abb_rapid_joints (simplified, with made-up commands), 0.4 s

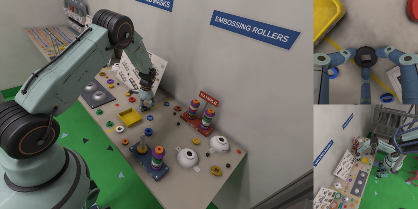R joints -15 48 89 -3 36 -1, 523 149 15, 1 0 -100, 95 33 1, 40, tips 0 -28 146, 25 14 146, -23 13 146. Torso joints 288. Base. Camera 24 -400 678, 57 51 -65, 73 -67 11
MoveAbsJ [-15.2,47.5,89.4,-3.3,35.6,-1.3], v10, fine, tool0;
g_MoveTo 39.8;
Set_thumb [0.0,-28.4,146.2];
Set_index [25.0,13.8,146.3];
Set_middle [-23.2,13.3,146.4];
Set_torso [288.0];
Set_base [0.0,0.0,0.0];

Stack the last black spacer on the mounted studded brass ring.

MoveAbsJ [-15.3,45.3,89.9,-3.1,37.2,-1.5], v50, fine, tool0;
g_MoveTo 24.1;
Set_thumb [0.0,-19.9,143.5];
Set_index [15.5,8.2,142.5];
Set_middle [-12.9,7.8,142.0];
